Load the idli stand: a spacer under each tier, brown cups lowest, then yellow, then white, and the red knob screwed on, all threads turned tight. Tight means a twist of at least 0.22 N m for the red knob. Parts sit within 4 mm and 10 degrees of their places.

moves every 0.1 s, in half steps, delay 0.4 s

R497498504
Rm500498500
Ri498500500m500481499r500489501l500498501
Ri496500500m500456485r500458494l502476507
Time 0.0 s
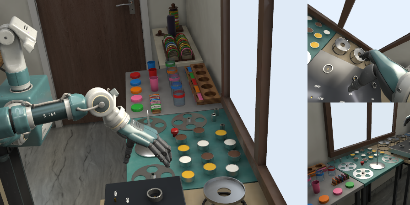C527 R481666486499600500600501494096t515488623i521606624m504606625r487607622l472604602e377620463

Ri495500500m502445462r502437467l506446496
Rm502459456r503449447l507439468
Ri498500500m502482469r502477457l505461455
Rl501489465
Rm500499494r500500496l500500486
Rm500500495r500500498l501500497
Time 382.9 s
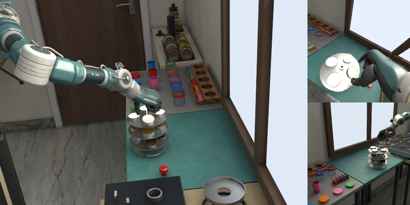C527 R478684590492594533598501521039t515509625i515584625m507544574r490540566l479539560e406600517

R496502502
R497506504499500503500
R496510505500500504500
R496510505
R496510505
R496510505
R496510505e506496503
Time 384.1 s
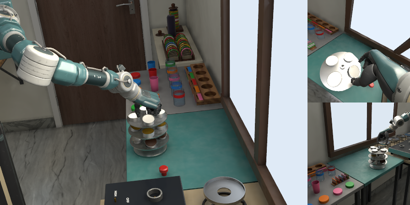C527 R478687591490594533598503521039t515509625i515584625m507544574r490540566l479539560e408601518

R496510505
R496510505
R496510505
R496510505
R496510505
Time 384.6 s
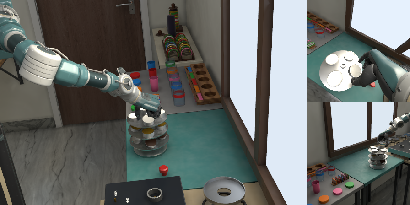C527 R478690591490594533598503521039t515509625i515584625m507544574r490540566l479539560e409602519

R496510505
R497506504
hold
R496500502
Rt500502500i500496501
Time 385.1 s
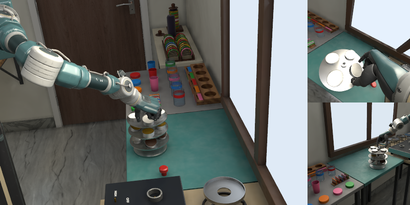C527 R477693592490594533598503521039t515509625i515584625m507544574r490540566l479539560e410603520

Rt500504500i500494501
Ri500495500
Rt500504500i500495500
Rt500503500i500494500
Rt500503500
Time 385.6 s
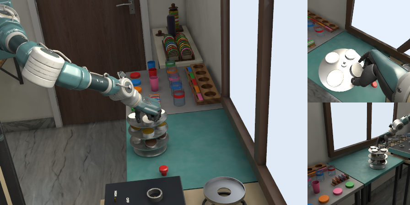C527 R477694592490594533598503521038t515510625i515582626m507544574r490540566l479539560e410604520

Rt500504500i500499500
Ri500496499
Rt501507499i501491498m500500497r500501498l500500498
Rt501511498i502487497r500500497
Rm500500497r500500497l500500497
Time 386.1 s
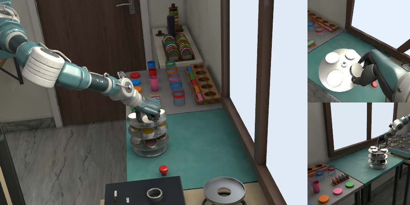C527 R477694592490594533598503521030t515514625i515575626m507544574r490540566l479539560e410604520

Rt501513498i501488498m500500497r500500497
R496498502m500500497r500500497l501500498
Rm500500497r500500497l501501498
hold
Rm500500497r500500497l500500498
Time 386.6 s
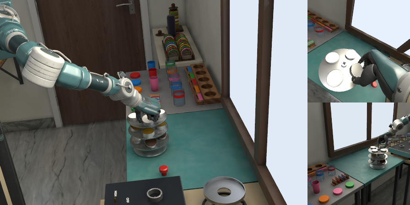C527 R477694592490594533598503521029t515515624i516573625m507544571r490540563l479539557e410604520

hold
Rm500500497r500501497l500500498
hold
Rm500501498l500501498
R496494502497500499500
R496488502495500498500m500501498r499501499l500501499
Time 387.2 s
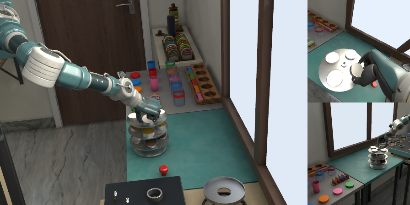C527 R477694592490594533598503521028t515515624i515574625m507544566r491540559l479540554e410604520

R496482505491500496500
R496480505488500495500
R494482505486500494500r500502499
R496482505484500495500
R496486505483500493500
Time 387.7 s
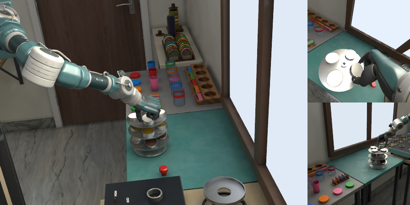C527 R477692592491595531598502521029t515515624i515574625m507545563r490541556l478541551e410604520

R497490506483500493500
R496494505483500493500
R496496505483500493500
R497496504483500493500
R496498505485500492500
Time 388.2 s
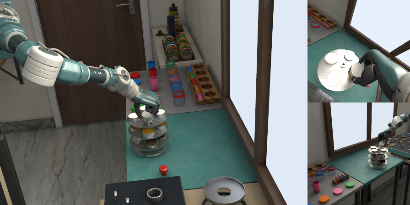C527 R477689592496598518598500521029t515515624i515574625m507545562r490543556l478541551e410603520

R496498505487500493500
R495500503489500497500
R496498502492500497500
hold
hold
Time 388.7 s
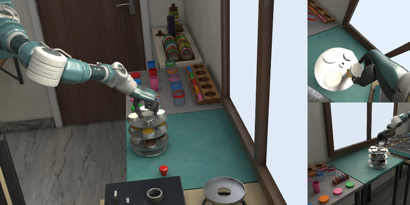C527 R477688592502600504598497521029t515515624i515574625m507545562r490543556l478541551e412604522

hold
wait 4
R500488487499500503500
R501480468498500505500
R500480439500498504500
R494492420501494502500
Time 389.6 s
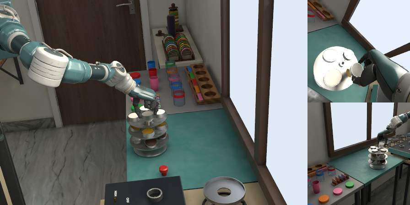C527 R477688592503600500598497521029t515515624i515574625m507545562r490543556l478541551e413605523

R490512408500492500500
R488530409500492500500
R487546414500490500500
R486554422500490500500
R484564427500488500500
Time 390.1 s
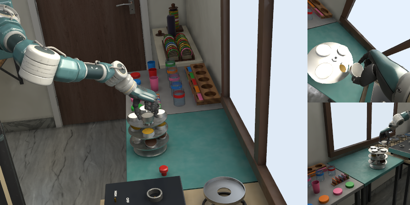C527 R477685582501600500597500523029t515515624i515574625m507545562r490543556l478541551e407601517

R485570433500490500500
R485576442500490500500
R486582451500490500500
R489584463499490498500
R491584473500492500500
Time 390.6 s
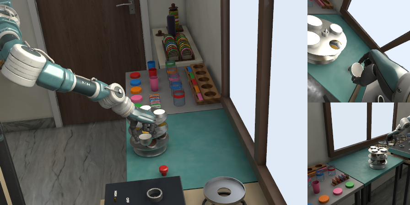C527 R475697561500600500595500531029t515515624i515574625m507545562r490543556l478541551e400599513

R493568486500494500500
R495546494t500512498
R496524500
R496510500
hold
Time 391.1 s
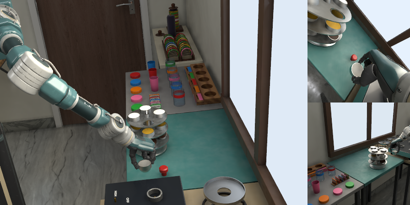C527 R472718549500600500592500539029t515515624i515574625m507545562r490543556l478541551e403607516

hold
hold
hold
hold
R497500504
